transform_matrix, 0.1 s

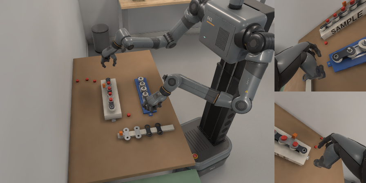R 620 -362 151, -1 -1 -100, 94 -35 0, 27, tips 17 16 123, 26 76 125, 6 44 75, -13 40 67. L 512 32 63, 1 -1 -100, -100 9 -1, 17, tips 17 -23 108, 26 -69 109, 6 -44 74, -13 -40 66. Base. Camera 942 764 1012, -30 -66 -69, -90 43 -2
right matrix: 0.352 0.936 -0.011 0.620 0.936 -0.352 -0.014 -0.362 -0.017 -0.005 -1.000 0.151; gripper: 0.027; thumb: 0.017 0.016 0.123; index: 0.026 0.076 0.125; middle: 0.006 0.044 0.075; ring: -0.013 0.040 0.067
left matrix: -0.085 -0.996 0.009 0.512 -0.996 0.085 -0.007 0.032 0.006 -0.010 -1.000 0.063; gripper: 0.017; thumb: 0.017 -0.023 0.108; index: 0.026 -0.069 0.109; middle: 0.006 -0.044 0.074; ring: -0.013 -0.040 0.066
base: 0.000 0.000 0.000

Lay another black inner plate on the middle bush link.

right matrix: 0.354 0.935 -0.008 0.620 0.935 -0.354 -0.017 -0.362 -0.019 -0.001 -1.000 0.151; index: 0.026 0.077 0.125; ring: -0.013 0.040 0.066
left matrix: -0.085 -0.996 0.007 0.519 -0.996 0.085 -0.007 0.082 0.006 -0.008 -1.000 0.052; index: 0.025 -0.069 0.109; middle: 0.006 -0.043 0.075
